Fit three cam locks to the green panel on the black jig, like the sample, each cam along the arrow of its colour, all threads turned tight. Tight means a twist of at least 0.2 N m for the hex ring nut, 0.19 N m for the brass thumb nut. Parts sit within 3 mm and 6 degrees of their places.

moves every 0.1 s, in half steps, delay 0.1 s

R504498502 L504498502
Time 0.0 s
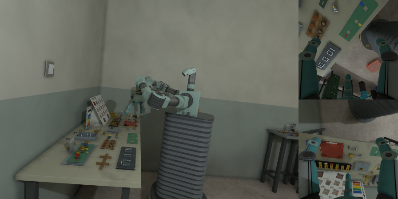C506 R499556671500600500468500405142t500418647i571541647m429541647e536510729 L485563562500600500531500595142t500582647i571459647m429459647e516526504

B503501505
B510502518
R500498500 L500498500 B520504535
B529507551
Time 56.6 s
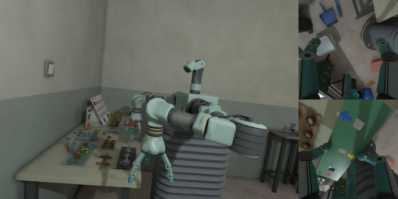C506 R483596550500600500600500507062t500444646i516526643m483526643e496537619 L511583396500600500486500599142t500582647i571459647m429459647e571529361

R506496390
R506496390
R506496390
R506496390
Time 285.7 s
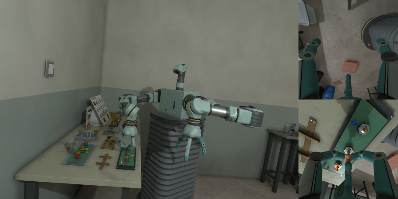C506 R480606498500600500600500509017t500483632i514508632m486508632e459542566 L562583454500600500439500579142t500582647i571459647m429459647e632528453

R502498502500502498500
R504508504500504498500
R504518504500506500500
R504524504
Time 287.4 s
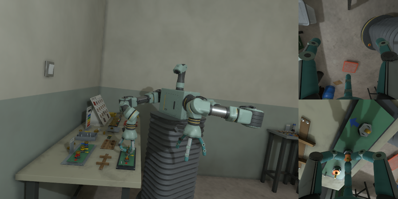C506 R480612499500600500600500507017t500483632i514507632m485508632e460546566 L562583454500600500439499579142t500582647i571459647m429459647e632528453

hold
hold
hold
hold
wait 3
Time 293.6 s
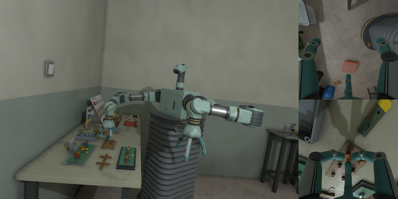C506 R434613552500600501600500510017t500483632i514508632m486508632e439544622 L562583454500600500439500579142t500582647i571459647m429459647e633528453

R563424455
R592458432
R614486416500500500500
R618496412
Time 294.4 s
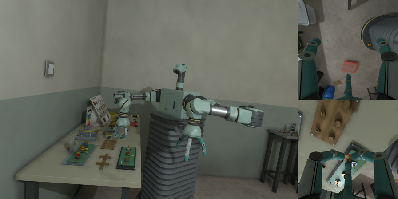C506 R466601527500600500600500509017t500483632i514508632m486508633e443539596 L562583454500600500439500579142t500582647i571459647m429459647e633528453

R572516449
R543524471
R517520490
hold
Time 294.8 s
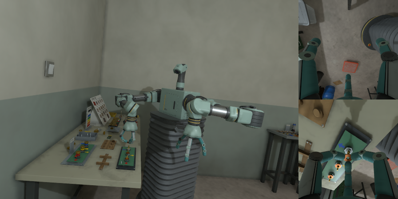C506 R479605517500600500600500509017t500483632i514508632m486508633e449542582 L562583454500600500439499579142t500582647i571459647m429459647e632528453

hold
hold
hold
R504508502500496500500
R504518504500492500500
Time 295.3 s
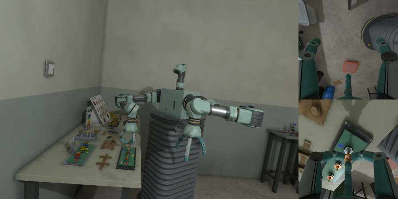C506 R479606517500600500600500509017t500483632i514508632m486508633e449543581 L562583454500600500439500579142t500582647i571459647m429459647e632528453

R504526504i496496498
R502522502
R500514502
hold
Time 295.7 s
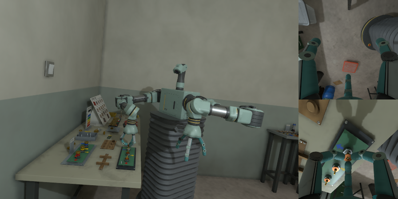C506 R479610517500600500599500512017t500482632i514508633m486508633e450545581 L562583454500600500439500579142t500582647i571459647m429459647e632528453

hold
hold
R502504502e504516498
R502510502500502500500e504516498
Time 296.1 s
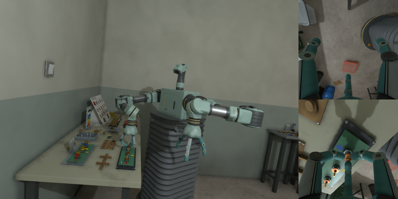C506 R479610517500600500599500512017t500482632i514507633m486508633e450546581 L562583454500600500439499579142t500582647i571459647m429459647e632528453

R502516502e504518500
R500514502
hold
hold
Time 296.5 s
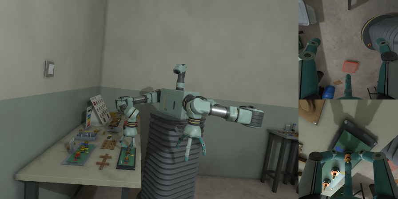C506 R479613517500600500599500512017t500482632i514507633m486508633e451549581 L562583454500600500439499579142t500582647i571459647m429459647e632528453

hold
Rt500503499i497498498m503497498
Rt500501499i499499499m501499499
Rt500499500i501500500m499500500
Rt500498500i502501500m498501500
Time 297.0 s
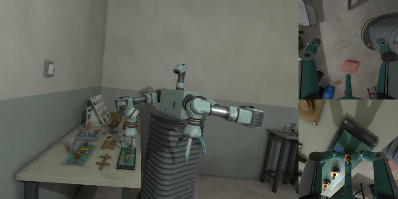C506 R479614517500600500599500512017t500482633i514507633m486507633e451549581 L562583454500600500439499579142t500582647i571459647m429459647e632528453

Rt500496500i503502500m497502500
Rt500494500i507505500m493504500
Ri506504500m494504500
hold
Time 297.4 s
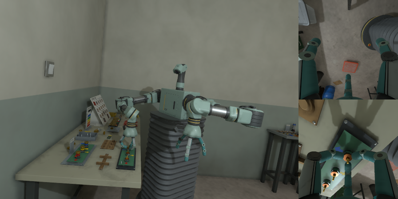C506 R479614517500600500599500512024t500478632i517509633m483509632e451549581 L562583454500600500439499579142t500582647i571459647m429459647e632528453

hold
hold
R500496504
R500480504
R499460506500502500500
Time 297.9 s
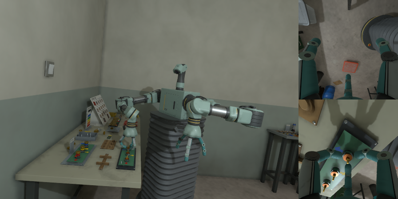C506 R479614517500600500599500512033t500475632i521512633m479512633e451549582 L562583454500600500439499579142t500582647i571459647m429459647e632528453

R496430518500506500500
R490416539500510500500
R475432578500516500500
R464462613500520500500
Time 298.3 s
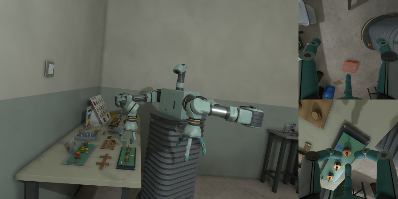C506 R478602521500600500600500508033t500475632i521512633m479512633e448543584 L562583454500600500439499579142t500582647i571459647m429459647e632528453

R455488638500522500500
R452496644500524500500
R454500644500524500500
R454498642500524500500
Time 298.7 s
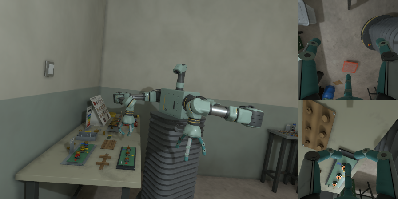C506 R469600547500600499600500492033t500475632i521512633m479512633e439541611 L562583454500600500439500579142t500582647i571459647m429459647e632528453

R454498642500524498500
R454498642502524498500
R454498644502524500500
R454498644502524500500
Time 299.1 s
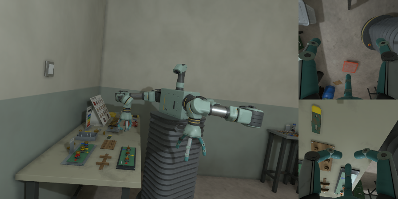C506 R463600569500600499598499479033t500475632i521512633m479512633e439541633 L562583454500600500439499579142t500582647i571459647m429459647e633528453

R454498644500524500500
R454498642500524500500
R454498642500524500500
R454498642502524500500
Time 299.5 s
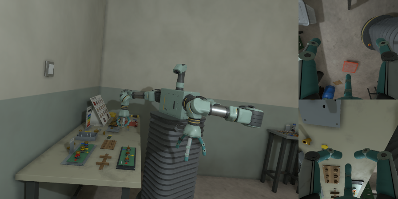C506 R455599595500600499593500465033t500475632i521512633m479512633e447539662 L562583454500600500439499579142t500582647i571459647m429459647e633528453

R460498645502524500500
R468498645502524500500
R478498646500524500500
R490498648500524500500
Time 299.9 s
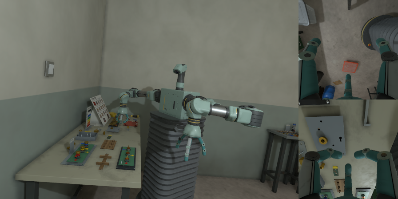C506 R448600621500600500587500451033t500475632i521512633m479512633e463534686 L562583454500600500439500579142t500582647i571459647m429459647e632528453

R502498649500524500500
R512498648502524502500
R522498647502524500500e623464570
R530498646500524500500e626468558
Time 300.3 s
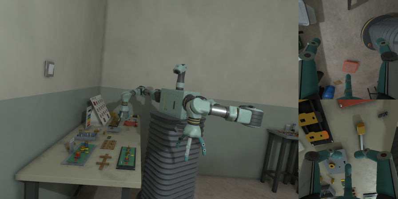C506 R449600647500600500579500439033t500475632i521512633m479512633e484527703 L562583455500600500439500579142t500582647i571459647m429459647e632528453

R535498645500524500500e626472548
R537498645500524500500e621472537
R537498645502524500500e610474526
R537498645500524500500e601476517
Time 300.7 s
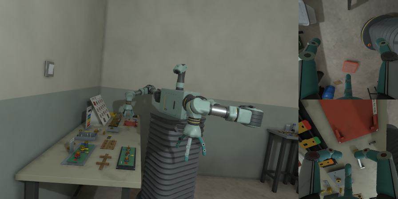C506 R455600673500600499569499428033t500475632i521512633m479512633e507521712 L562583455500600500439500579142t500582647i571459647m429459647e632529453

R537498645500524500500e595484512
R537496645500524500500
R537496645502524500500
R537498645502526500500
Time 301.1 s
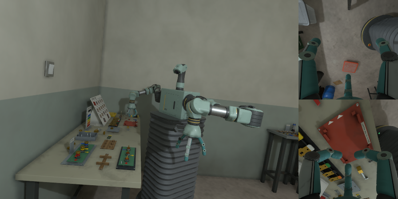C506 R462599702500600499556499417033t500475632i521512633m479512633e527517715 L562583455500600500439500579142t500582647i571459647m429459647e632529453

R537498645502526500500
R537498645500524500500e534502500
R537500643500524500500e522510500
R535508637500522500500e506520503
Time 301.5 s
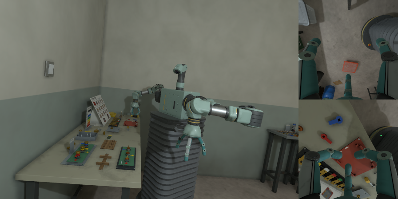C506 R468600724500600499544499410033t500475632i521512633m479512633e533516715 L562583455500600500439500579142t500582647i571459647m429459647e632529453

R528532610502520500500
R518554574502514500500
R508558537502508500500
R502544514502504500500
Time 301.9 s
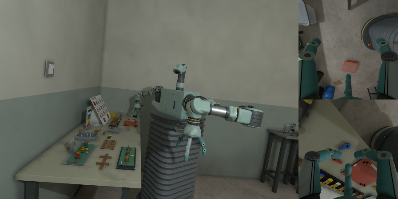C506 R473606742500600499534499406033t500475632i521512633m479512633e533521715 L562583455500600500439500579142t500582647i571459647m429459647e632529453

R502522502
hold
hold
hold
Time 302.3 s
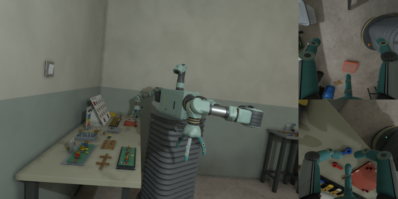C506 R473611743500600500532500405033t500475632i521512633m479512633e531525715 L562583455500600500439500579142t500582647i571459647m429459647e632529453

hold
hold
hold
R502498498
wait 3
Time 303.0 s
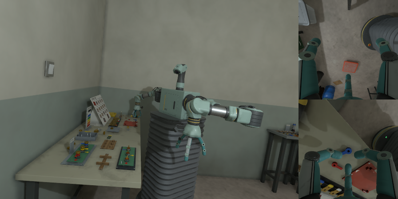C506 R473611743500600500533500405033t500475632i521512633m479512633e532525715 L562583455500600500439500579142t500582647i571459647m429459647e632529453

R502512498500502500500
R502528498
R502544498500502500500
R502548500
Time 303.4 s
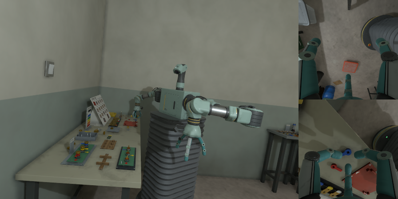C506 R473614743500600500532500405033t500475632i521512633m479512633e531526715 L562583455500600500439500579142t500582647i571459647m429459647e632529453

R502540500e496534500
R502530500e498528500
Re500516500
R502506500
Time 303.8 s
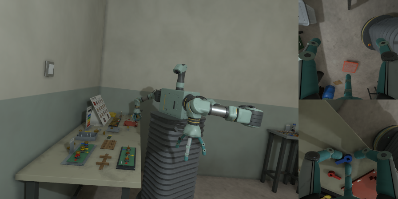C506 R473621743500600500531500405033t500475632i521512633m479512632e530531715 L562583455500600500439500579142t500582647i571459647m429459647e632529453

hold
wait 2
Rt500506500i496498500m504498500
hold
Ri496498500
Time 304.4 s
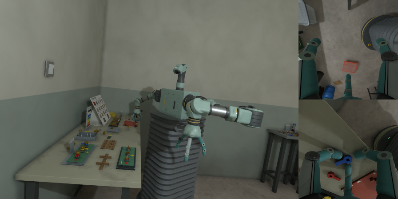C506 R473621743500600500531500405031t500477632i521512632m479512632e530532715 L562583454500600500439500579142t500582647i571459647m429459647e632529453

Rt500503501i496498501m504498501
Ri496498501m504498501
Rt500503500i496498500
Rt500504500i496498500m504497500
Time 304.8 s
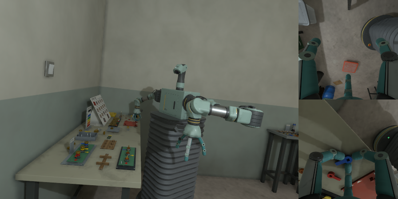C506 R473621743500600500531500405020t500482633i516509633m484509633e530532715 L562583454500600500439500579142t500582647i571459647m429459647e632529453

Rt500499500i499500500m501500500
Rt500501499i497498498m504498498
Rt500503497i494497496m506497496
Rt500505497i493496495m507496495
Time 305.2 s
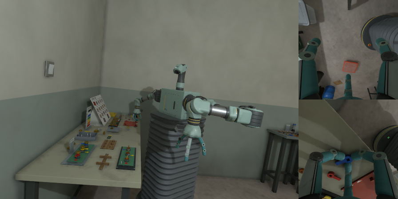C506 R473621743500600500531500405017t500483632i514508632m485508632e530532715 L562583454500600500439500579142t500582647i571459647m429459647e632529453

hold
R502490500t500504498
R502472500i494497497
R502440500
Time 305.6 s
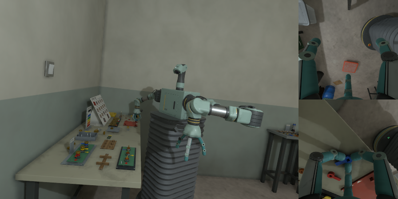C506 R473620743500600500531500405016t500484632i514507632m486508632e531531715 L562583455500600500439500579142t500582647i571459647m429459647e632529453

R502406498
R496394477
R487404438500496500500e519444496
R477436399500494500500e515460496
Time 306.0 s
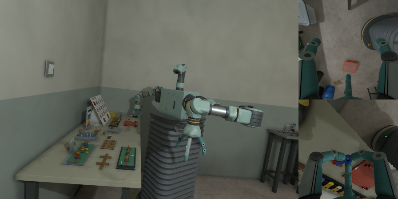C506 R473606741500600500531500405016t500483632i514508632m486508632e533523715 L562583455500600500439500579142t500582647i571459647m429459647e632529453

R470466372500494500500e500480498
R467488360498494500500
R464498353498494500500
R466500353498492500500
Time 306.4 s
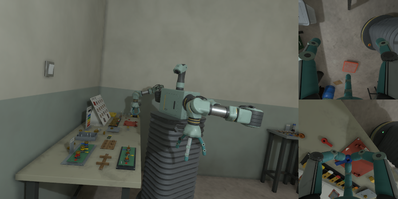C506 R467600719500600500535500406016t500483632i514508632m486508632e534517715 L562583455500600500439500579142t500582647i571459647m429459647e632529453

R466500353500492500500e448510500
R466498353500492500500
R466498353498494502500
R467498356498494500500
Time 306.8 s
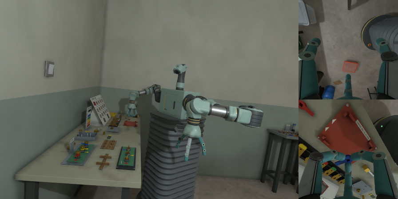C506 R460600692500600501540501408016t500483632i514508632m486508632e524518715 L562583455500600500439500579142t500582647i571459647m429459647e632529453

R467498356498494500500
R467498356500492500500e386530476
R465498355e377536465
R466496353498494502500
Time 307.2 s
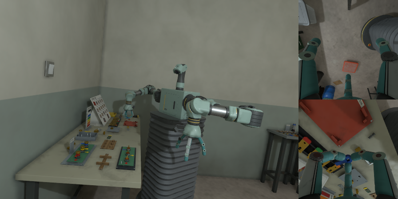C506 R453600667500600501543500410016t500483632i514508632m486508632e507522712 L562583454500600500439500579142t500582647i571459647m429459647e632529453

R470496354498494500500
R478498353498492500500
R488498352500492500500
R500498351500492500500
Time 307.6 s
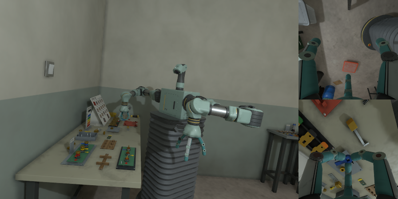C506 R447600637500600500547500412016t500483632i514508632m486508632e478529699 L562583454500600500439500579142t500582647i571459647m429459647e632529453

R512496350498492502500
R522498354498494502500
R534498355498494502500e399524374
R542498356500494500500
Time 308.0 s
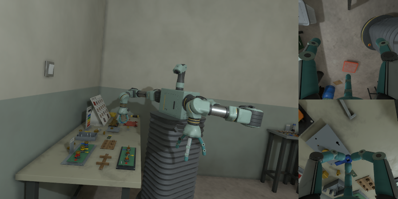C506 R449600614500600500551500414016t500483632i514508632m486508632e462534686 L562583454500600500439500579142t500582647i571459647m429459647e632529453

R546496358500492500500
R550498359498492500500
R550498359498492500500
R550498359498494500500
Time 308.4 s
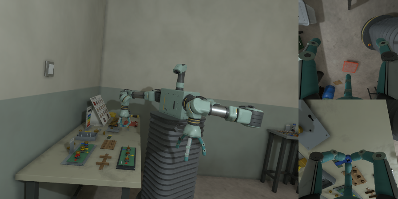C506 R457600588500600500555500416016t500483632i514508632m486508632e446538660 L562583454500600500439500579142t500582647i571459647m429459647e632529453

R550498359500492500500
R548498358498492500500
R549498361498492500500
R549498361498494500500e509502340
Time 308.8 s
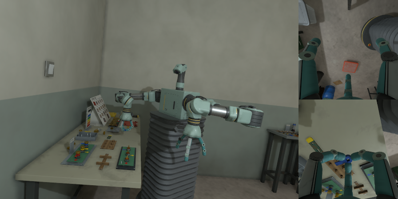C506 R465600562500600500558500419016t500483632i514508632m486508632e439542631 L562583454500600500439500579142t500582647i571459647m429459647e632528453

R549496361498494500500
R547496360498494500500i494497496m506496497
R547498360498492500500
R544506372
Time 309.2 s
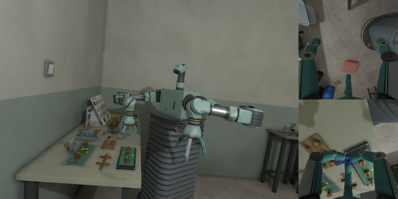C506 R473600536500600500561500421016t500483632i514507632m486508632e441542603 L562583454500600500439500579142t500582647i571459647m429459647e633528453

R538520391498494500500
R526532426
R514534463
R505526490
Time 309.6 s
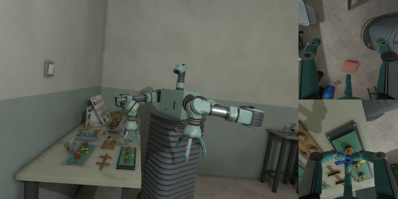C506 R479604517500600500564500423016t500483632i514507632m486508632e449544583 L562583454500600500439499579142t500582647i571459647m429459647e632528453

hold
hold
hold
hold
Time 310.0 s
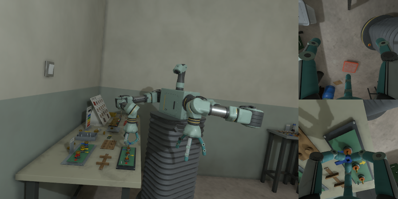C506 R479607517500600499564499423016t500483632i514507632m486508632e450546582 L562583454500600500439500579142t500582647i571459647m429459647e632528453

hold
R500498504
R499498506
hold
R500496504
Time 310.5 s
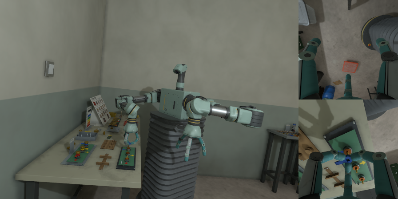C506 R479607517500600499564499423016t500483632i514507632m486508632e450546582 L562583454500600500439499579142t500582647i571459647m429459647e632528453

hold
hold
R500506504
R500516504502498500500
R500522504
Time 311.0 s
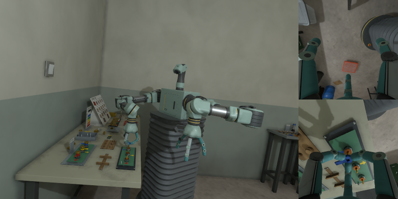C506 R479607517500600499564499423016t500483632i514507632m486508632e450546582 L562583454500600500439499579142t500582647i571459647m429459647e632528453

R500520502
R502512502
hold
hold
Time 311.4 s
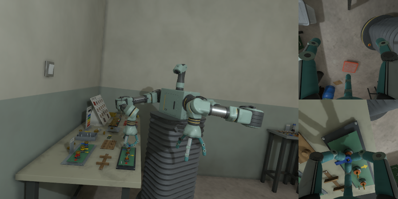C506 R479611517500600500565500424016t500483632i514507632m486508632e450549582 L562583454500600500439499579142t500582647i571459647m429459647e632528453

hold
R502502502
R502506500498502500500
R502512500
R500512502
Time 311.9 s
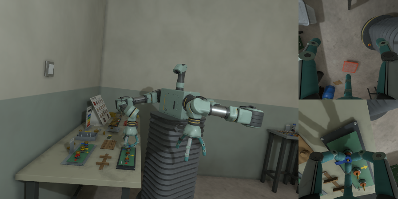C506 R479612517500600500564500423016t500483632i513507632m486508632e451549582 L562583454500600500439499579142t500582647i571459647m429459647e632528453

R500506502500496502500
R500502502500492502500
hold
R502498502500496500500
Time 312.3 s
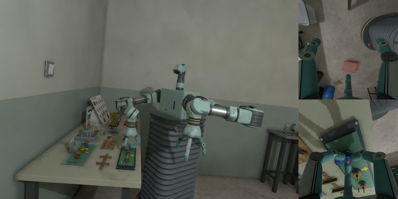C506 R479613517500600500566500425016t500483632i514507632m486508632e451550582 L562583454500600500439499579142t500582647i571459647m429459647e632528453

hold
Ri495496497m507497496
hold
hold
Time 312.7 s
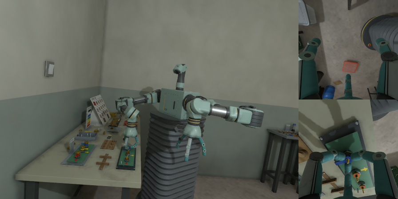C506 R479613517500600500567500426016t500483632i514507632m486508632e451550582 L562583454500600500439500579142t500582647i571459647m429459647e632528453

hold
Rt500502498i497499498m503498498
Rt500501500i499500500m500499500
Rt500499500i501501500m499501500
Rt500497500i502501500m498502500
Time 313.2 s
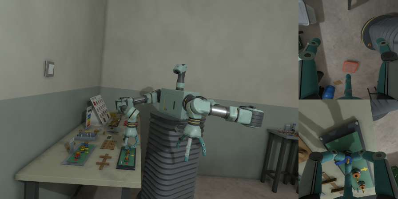C506 R479613517500600500567500426017t500483632i514507632m485508632e451550582 L562583454500600500439499579142t500582647i571459647m429459647e632528453

Rt500496500i503502500m497502500
Rt500494500i506504500m494503500
Rm495503500
hold
